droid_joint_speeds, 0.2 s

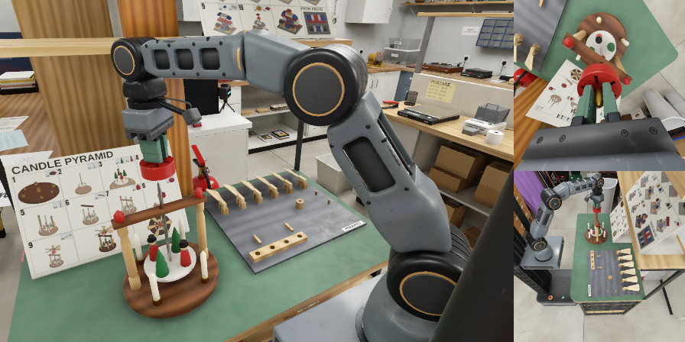R joints -36 31 64 0 86 -15, 487 310 362, 0 -1 -100, -77 63 -1, 14. Torso joints 586. Base. Camera -103 389 622, 78 -42 -47, -47 -88 2

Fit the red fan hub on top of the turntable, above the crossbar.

[-0.05, 0.02, 0.12, 0.00, -0.14, 0.05, 0.91, 0.000, 0.000, 0.000, 0.00]
